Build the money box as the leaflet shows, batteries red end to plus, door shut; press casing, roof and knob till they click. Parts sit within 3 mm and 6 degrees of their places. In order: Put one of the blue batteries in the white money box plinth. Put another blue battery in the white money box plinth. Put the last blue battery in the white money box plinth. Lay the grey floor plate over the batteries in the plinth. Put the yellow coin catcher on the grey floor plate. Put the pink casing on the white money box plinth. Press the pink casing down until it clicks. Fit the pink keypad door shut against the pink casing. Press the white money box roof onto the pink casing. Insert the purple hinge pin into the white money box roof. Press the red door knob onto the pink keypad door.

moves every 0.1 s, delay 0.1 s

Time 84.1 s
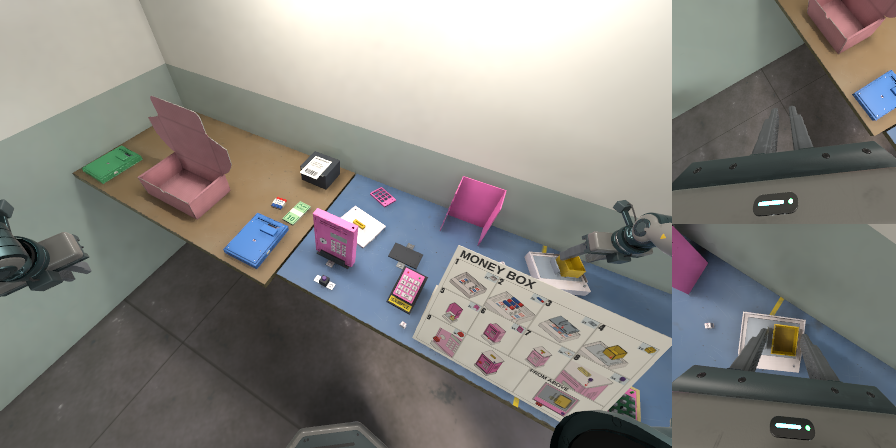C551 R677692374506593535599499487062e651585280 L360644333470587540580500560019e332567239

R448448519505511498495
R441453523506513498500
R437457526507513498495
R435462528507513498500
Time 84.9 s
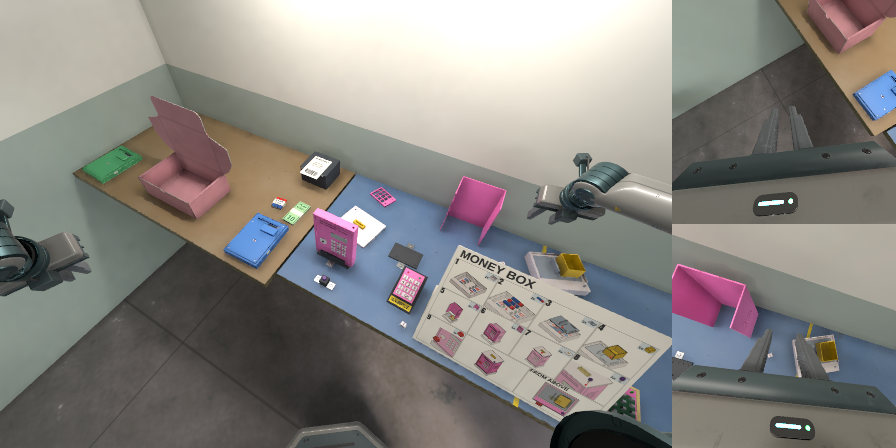C551 R640664390521588543592497461044e652578284 L360644334470587540580500560019e332567239

R455499534506509499500
R471505526504506499500
R484507518
R494506509
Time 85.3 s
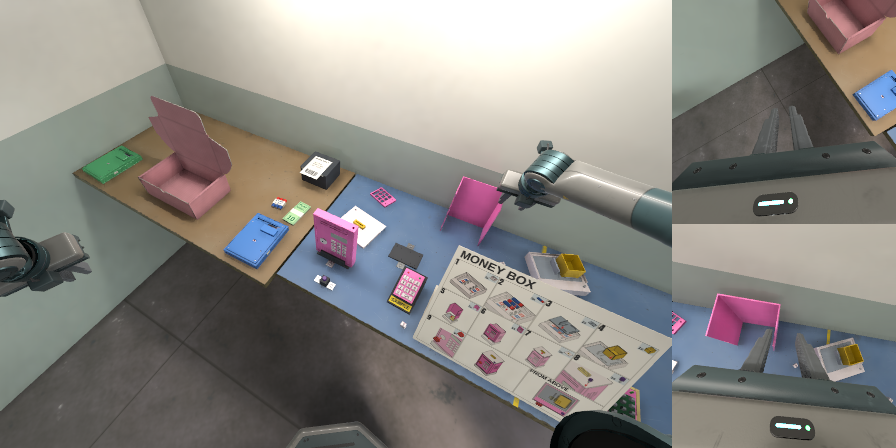C551 R625663401526584547587499451044e643585295 L360645333470587540580500560019e332567239

R498503504
hold
hold
hold
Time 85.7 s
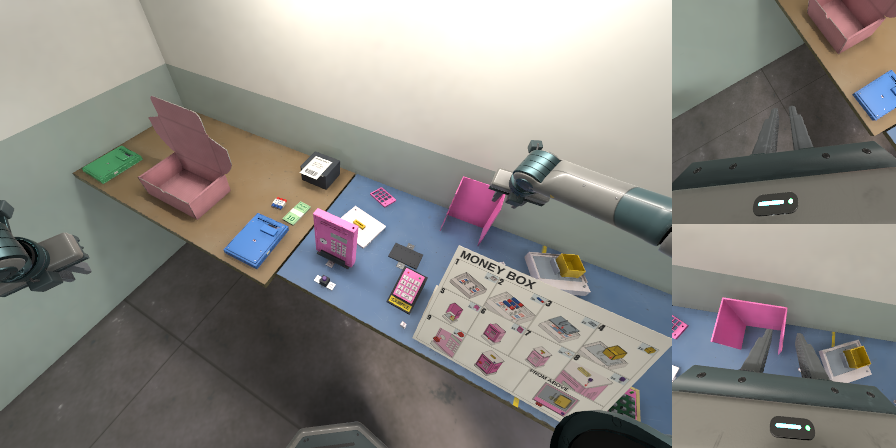C551 R623665404527584547587500451044e641587297 L360644333470587540580500560019e332567239

R501503502
R503508505
R506517510
R508524514
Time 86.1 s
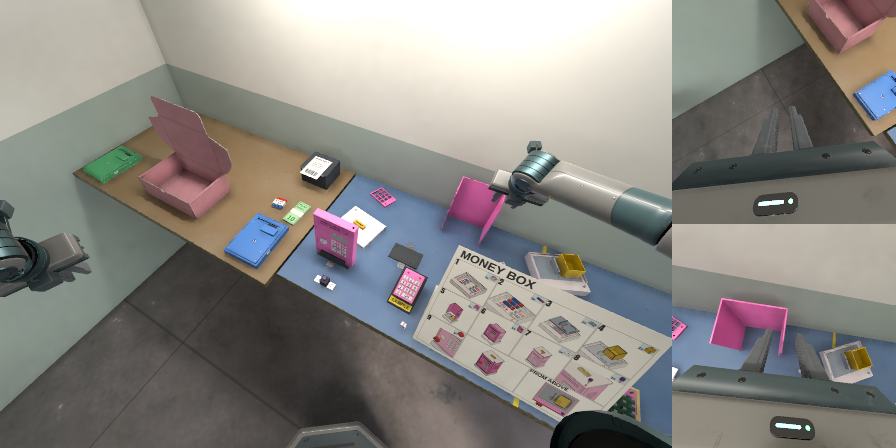C551 R624666405527584547587500451044e640587298 L360644333470587540580500560019e332567239

R509527515
R508524514501501500500
R506517510
R504510505
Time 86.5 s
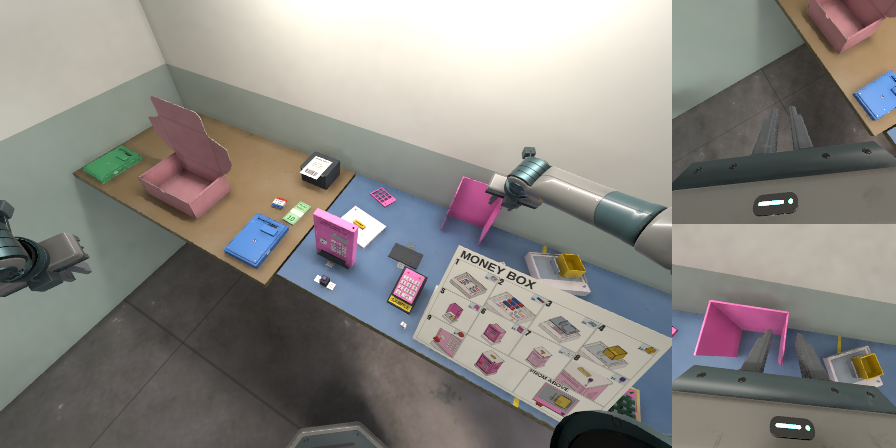C551 R626675410527584547587500450044e636591301 L360644333470587540580500560019e332567238

R502504502
hold
hold
hold
R500499499500500500460
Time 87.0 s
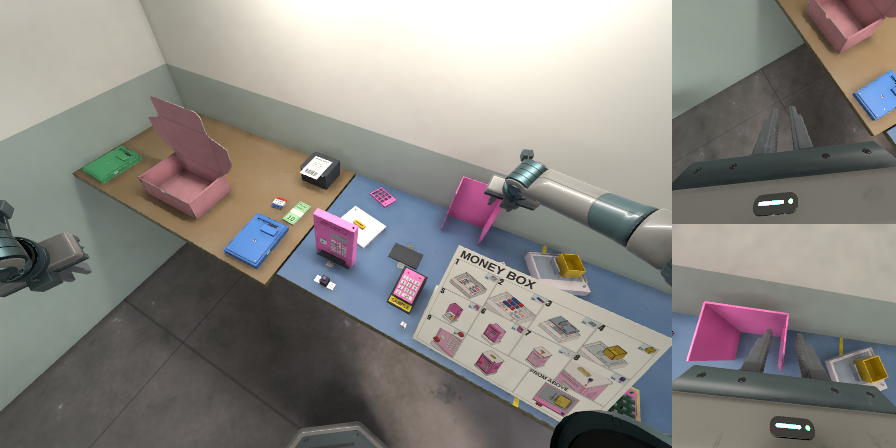C551 R627677411527584547587500450044e634593302 L360644333470587540580500560019e332567239

R500499499500500500460
R500499499500500500468
hold
R500498499
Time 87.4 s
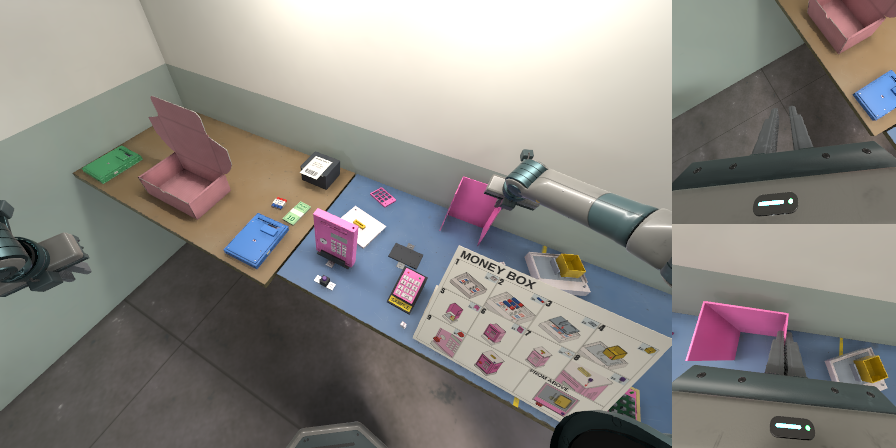C551 R627677411528584547587500450003e634593302 L360644333470587540580500560019e332567239

R500496499
R500491499
R500485499
R500482499
R500482498
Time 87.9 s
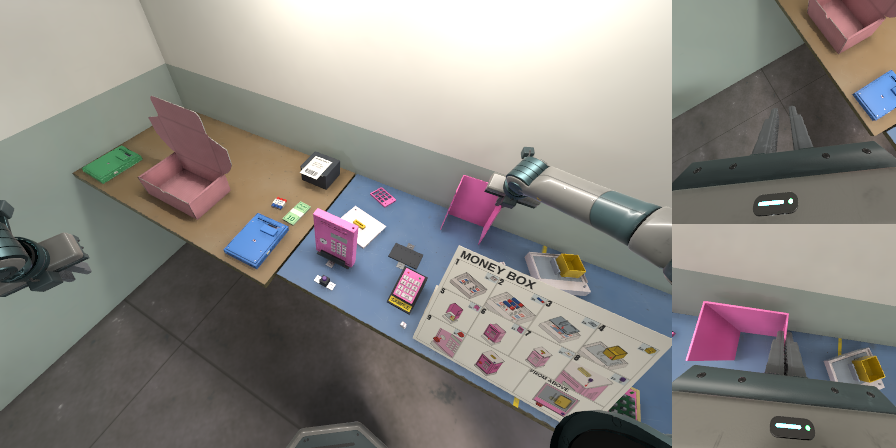C551 R627674411528584547587499450003e635592302 L360644333470587540580500560019e332567238

R500486499
hold
hold
hold
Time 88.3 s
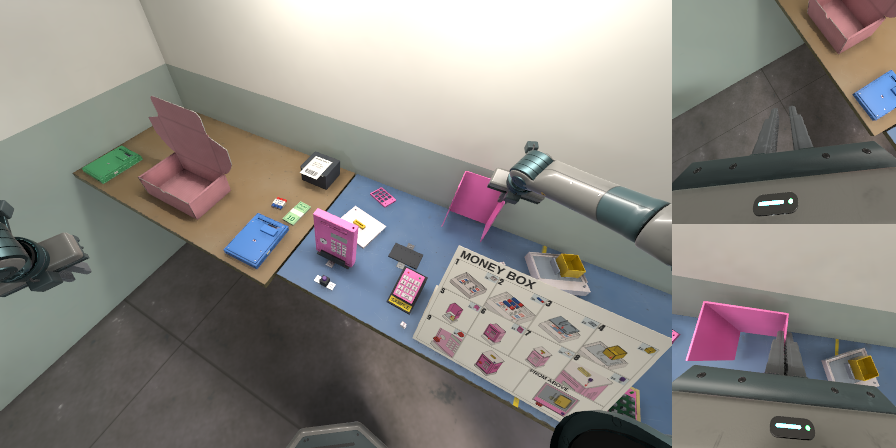C551 R627671411528584547587500450003e636590302 L360644333470587540580500560019e332567238

R500498499
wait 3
R500492498
R502485497501499501500e505491500
R507471495501498501500
R514459491501497501500
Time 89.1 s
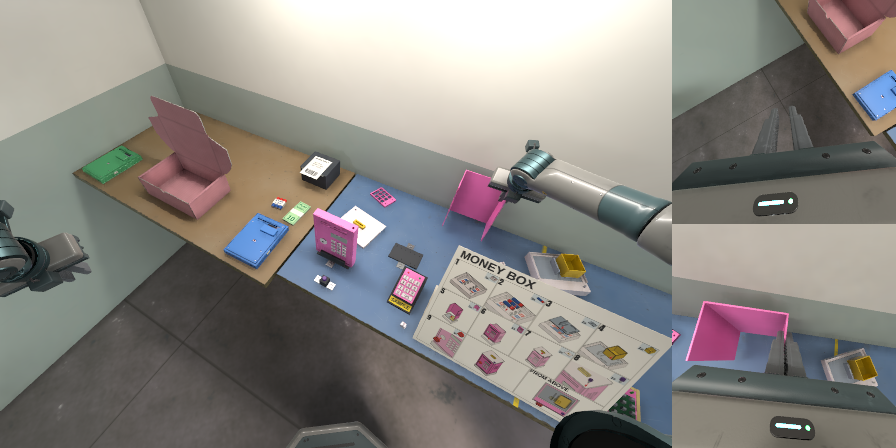C551 R627669411528584547587500450003e636590301 L360644333470587540580500560019e332567238

R524448485500495500500
R533443480500494500500
R542444474500493500500
R549447470501492500500
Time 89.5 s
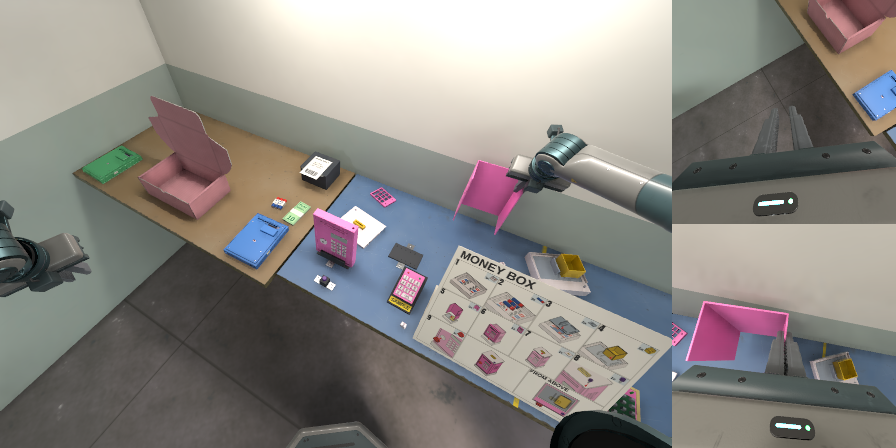C551 R633655407525584549589500454003e644581295 L360645333470587540580500560019e332567238

R554451467501492500500
R556454465501492500500
R558459464500492500500
R559462464500493500500
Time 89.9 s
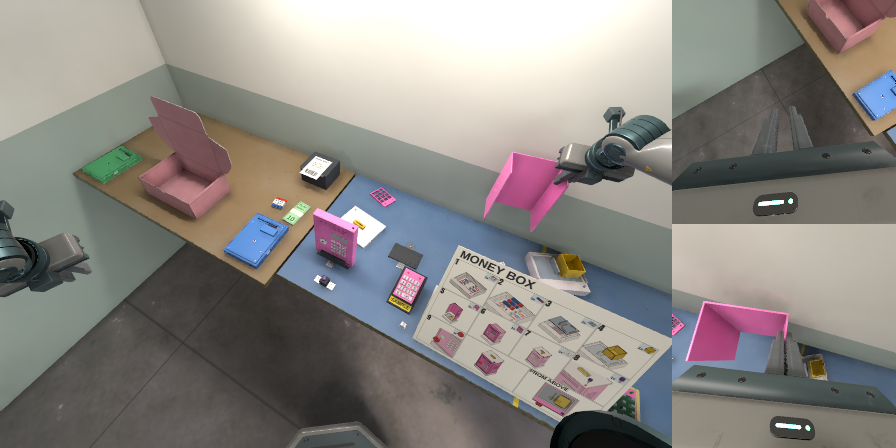C551 R650639397521584551593500463003e655569281 L360644333470587540580500560019e332567239

R561468463500493500500
R562476463501493500500
R560492464501492500500
R555509466501492500500
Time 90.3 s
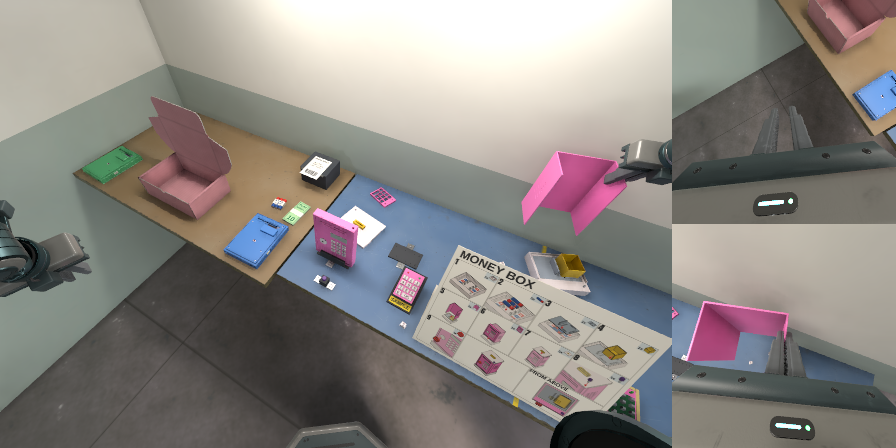C551 R669628386516584552596500471003e661559266 L360644333470587540580500560019e332567239

R545531472500493500500
R535548478500493499500
R522562485500493499500
R513569490500493499500
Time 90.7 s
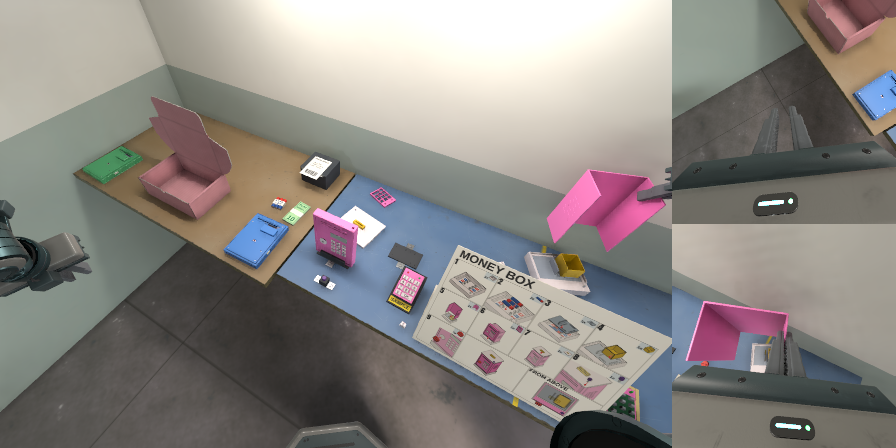C551 R685636377511584554598501480003e662556260 L360644334470587540580500560019e332567239

R506567494500494500500
R503559496500496500500
R500544497500497500500
R499529497
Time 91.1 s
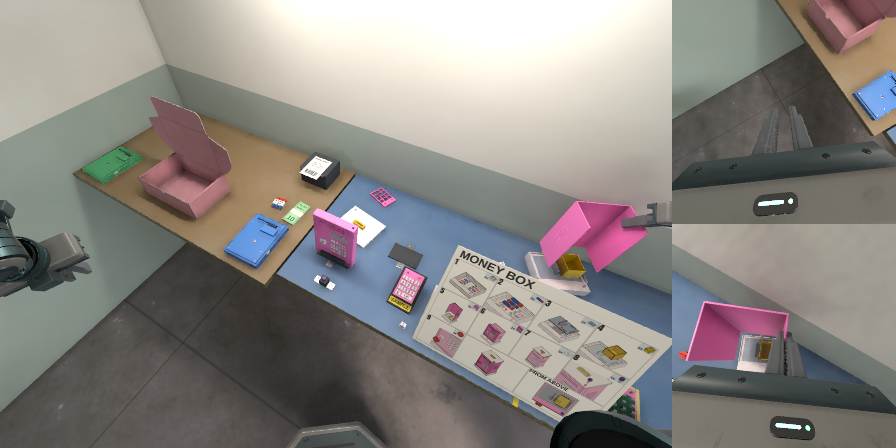C551 R689658374507584554599500487003e661564265 L360644334470587540580500560019e332567239

R499514498
hold
R499500499
hold
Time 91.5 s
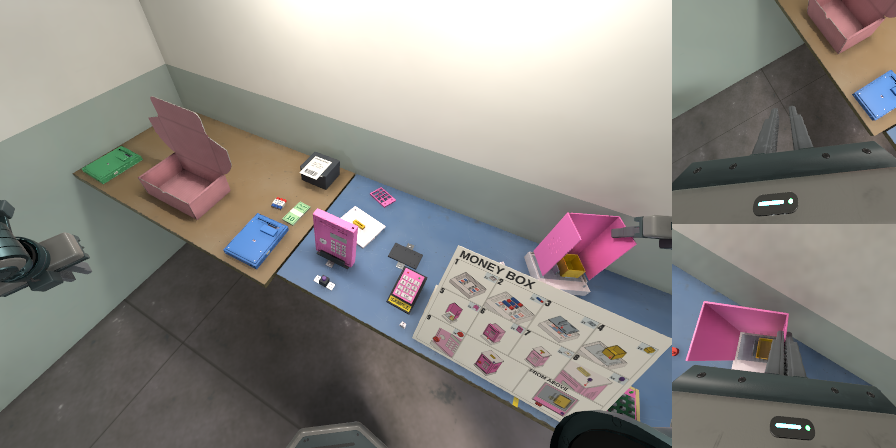C551 R689666374506584554599500489003e660568267 L360644334470587540580500560019e332567239

hold
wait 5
R500499498501500502500
R500501498501500503500
R501505498500500504500
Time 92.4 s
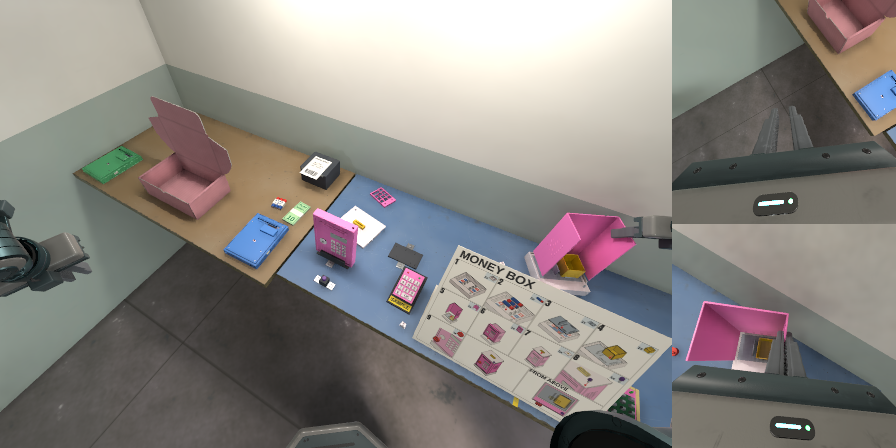C551 R689666374506584554599500489003e659568267 L360644334470587540580500560019e332567239

R501508498500500505500e496506508
R501508498e497506509
R501505499500500502500e497504506
R501502499
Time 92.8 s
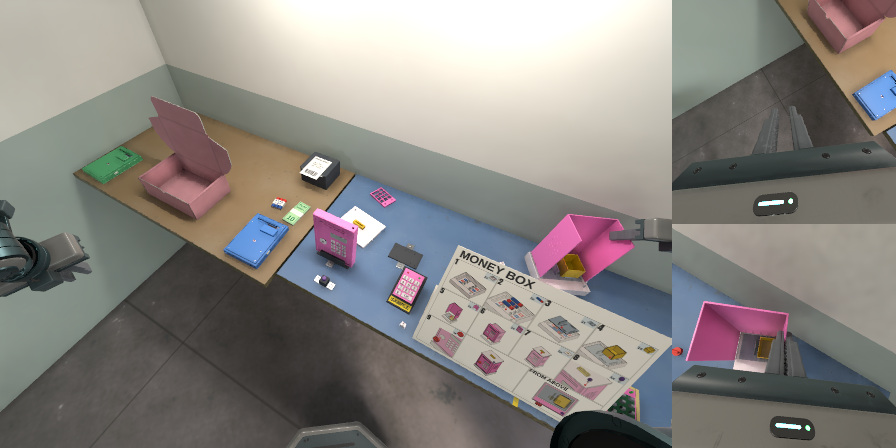C551 R689669374502584555599505489003e659570269 L360644334470587540580500560019e332567239

R501500500
R501499500
R501499501
R500499501
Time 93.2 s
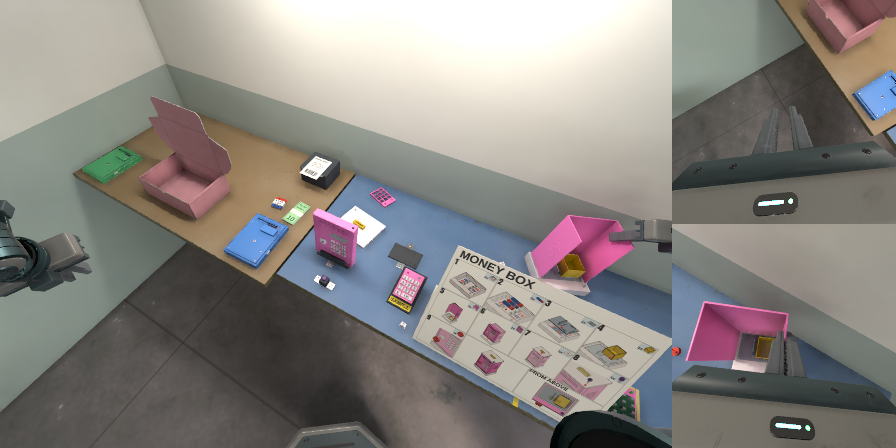C551 R690670374502584554599505489003e658571270 L360644334470587540580500560019e332567239

R498499501501500498500
R496499500501500497500
R494499499501500495500
R494499499
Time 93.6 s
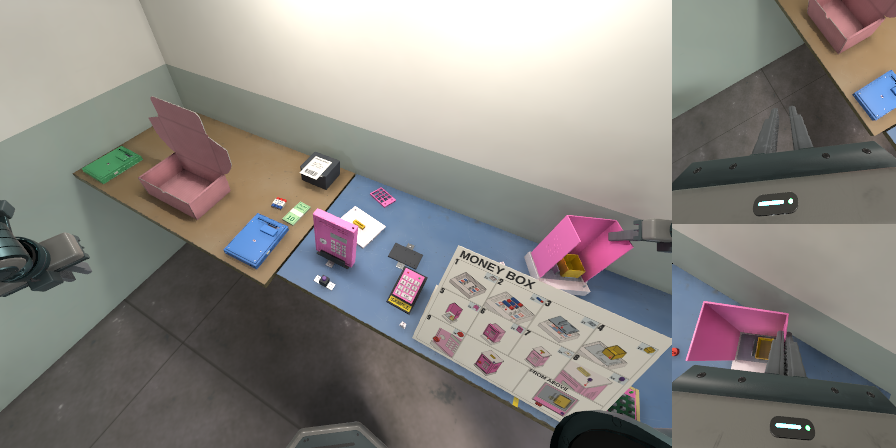C551 R690670375503584554599504489003e658571270 L360644334470587540580500560019e332567239

R494499498
hold
R496500498500500500500
hold
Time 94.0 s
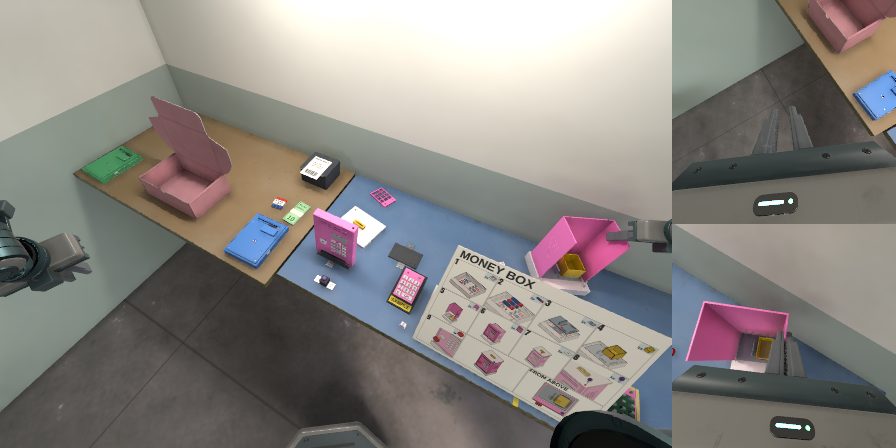C551 R689670375506584555599500489003e659570269 L360645334470587540580500560019e332567239

hold
hold
hold
R500498499
hold
